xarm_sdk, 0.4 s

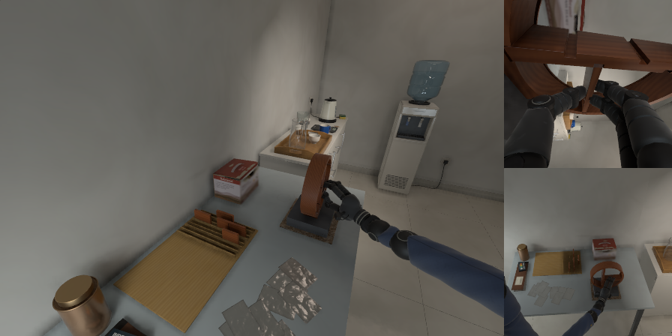R 299 -1006 145, 62 -78 13, -5 12 99, 4, tips 0 -14 176, 15 14 177, -15 13 178. Base. Camera 509 -146 657, 11 -89 -45, -99 -12 0
arm.set_servo_cartesian([299.2, -1005.7, 145.1, 82.6, 2.0, 38.1])
arm.set_gripper_position(25)
arm.move_thumb(0.0, -13.6, 175.9)
arm.move_index(15.2, 14.0, 177.4)
arm.move_middle(-15.2, 12.9, 177.8)
base.move(0.0, 0.0, 0.0)

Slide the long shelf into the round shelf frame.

arm.set_servo_cartesian([299.8, -1005.8, 144.7, 82.7, 2.0, 38.1])
arm.set_gripper_position(55)
arm.move_thumb(0.0, -17.1, 176.2)
arm.move_index(15.2, 17.7, 177.8)
arm.move_middle(-15.2, 16.5, 178.4)
base.move(0.0, -0.1, 0.0)
